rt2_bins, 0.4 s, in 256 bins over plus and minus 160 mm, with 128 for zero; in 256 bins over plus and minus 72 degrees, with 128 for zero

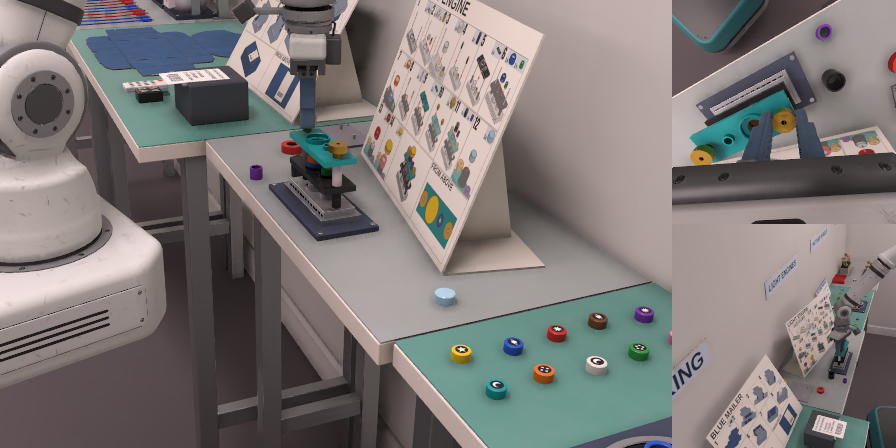R 483 73 121, 0 0 -100, 60 80 0, 23. Base. Camera -191 -827 481, 57 70 -42, 78 -62 2

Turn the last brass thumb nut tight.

0 127 128 128 128 127 43 212 128 128 128
